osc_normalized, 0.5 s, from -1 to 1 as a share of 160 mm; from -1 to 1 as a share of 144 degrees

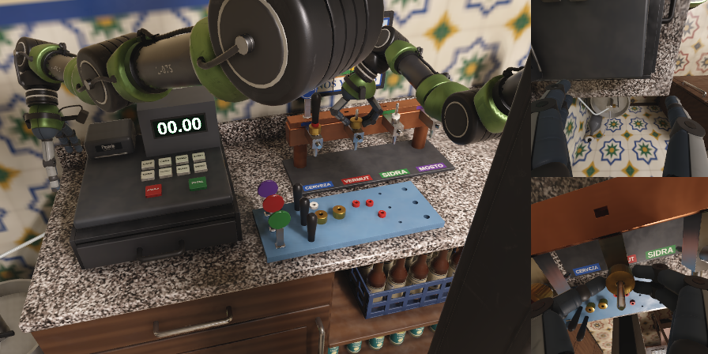R 680 -119 1075, 0 -2 -100, -15 -99 2, 31, tips 0 -25 128, 12 24 130, -12 23 131. L 580 627 1149, 0 0 -100, -99 12 0, 126, tips 0 75 145, 12 -74 147, -12 -74 147. Base. Camera -289 327 1687, 79 -15 -60, -21 -98 -4

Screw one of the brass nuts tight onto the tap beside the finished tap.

[0.007, 0.002, -0.002, -0.001, 0.000, 0.104, 0.83, 0.000, 0.107, -0.059, 0.000, -0.089, -0.036, 0.000, -0.093, -0.037, 0.001, 0.002, -0.001, 0.000, 0.000, 0.000, -1.00, 0.000, 0.000, 0.000, 0.000, 0.000, 0.000, 0.000, 0.000, 0.000, 0.000, 0.000, 0.000]
